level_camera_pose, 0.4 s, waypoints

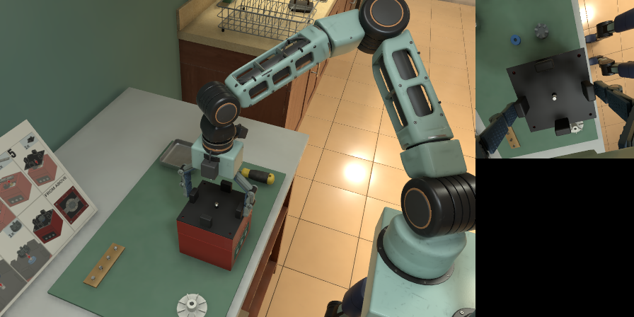R -17 699 617, 0 100 0, 93 0 -36, 138. Base. Camera 855, 3 67 74, 100 -5 0
R496675404500600500593500464138 B500500500

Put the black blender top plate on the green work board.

R496675404500600500593500463098
